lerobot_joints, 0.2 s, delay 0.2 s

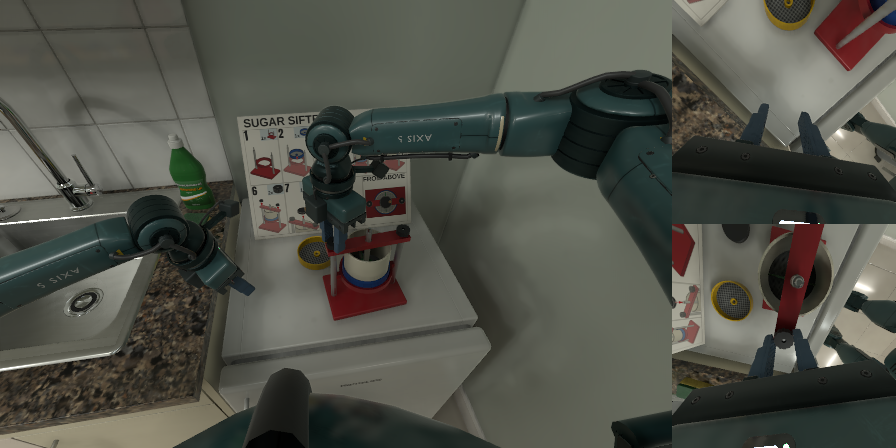R joints 97 22 -103 91 -84 80 127, 477 -62 1042, 1 0 -100, -86 -51 0, 26. L joints 63 45 -76 109 -112 71 8, 461 121 973, 20 -28 -94, -81 -59 0, 42. Torso joints 494. Base. Head -8 43. Camera 111 -12 1428, 72 -11 -68, -15 -99 0
{"right_j1.pos": 97.3, "right_j2.pos": 21.9, "right_j3.pos": -103.2, "right_j4.pos": 90.6, "right_j5.pos": -83.6, "right_j6.pos": 79.5, "right_j7.pos": 126.8, "right_grip.pos": 23, "left_j1.pos": 63.5, "left_j2.pos": 45.0, "left_j3.pos": -75.9, "left_j4.pos": 109.0, "left_j5.pos": -111.7, "left_j6.pos": 71.2, "left_j7.pos": 7.8, "left_grip.pos": 39, "t1.pos": 494.4, "forward.pos": 0.0, "left.pos": 0.0, "turn_left.pos": 0.0, "pan.pos": -8.5, "tilt.pos": 43.0}

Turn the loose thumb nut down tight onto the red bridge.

{"right_j1.pos": 97.5, "right_j2.pos": 21.8, "right_j3.pos": -103.8, "right_j4.pos": 90.6, "right_j5.pos": -83.3, "right_j6.pos": 78.9, "right_j7.pos": 151.3, "right_grip.pos": 14, "left_j1.pos": 63.5, "left_j2.pos": 44.9, "left_j3.pos": -75.9, "left_j4.pos": 109.0, "left_j5.pos": -111.6, "left_j6.pos": 71.2, "left_j7.pos": 7.8, "left_grip.pos": 39, "t1.pos": 494.3, "forward.pos": -0.2, "left.pos": 0.1, "turn_left.pos": 0.0, "pan.pos": -8.5, "tilt.pos": 43.0}
